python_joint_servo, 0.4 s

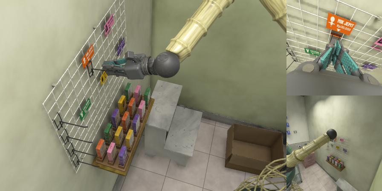R joints 130 35 50 106 42 62 -78, 927 -198 581, 91 -21 -36, -22 -97 1, 3. Torso joints 782. Base. Camera 740 496 1301, 5 -62 -78, -100 -8 0
arm.servo_j([2.272, 0.612, 0.865, 1.848, 0.741, 1.085, -1.359])
arm.gripper.move(0.003)
torso.move(0.782)
base.move(0.000, 0.000, 0.000)

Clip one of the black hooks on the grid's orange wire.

arm.servo_j([2.260, 0.616, 0.858, 1.868, 0.674, 1.104, -1.309])
arm.gripper.move(0.000)
